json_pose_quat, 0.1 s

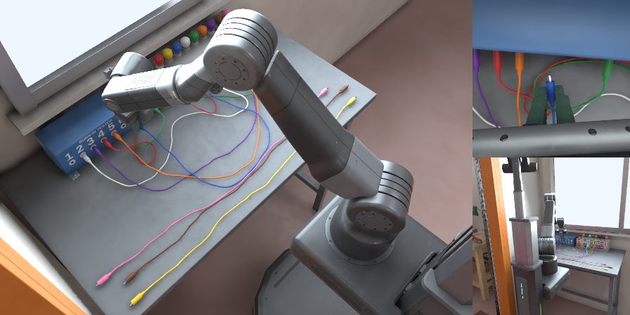R 669 188 878, 16 3 -99, 17 -99 0, 11. Base. Camera -32 518 1847, 38 -38 -84, -71 -71 0
{"arm": {"position": [0.669, 0.188, 0.878], "rotation": [0.007, -0.993, -0.084, -0.083], "gripper": 0.011}, "base": [0.000, 0.000, 0.000]}

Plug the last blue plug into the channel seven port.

{"arm": {"position": [0.683, 0.174, 0.855], "rotation": [-0.002, -0.996, -0.019, -0.085], "gripper": 0.000}}
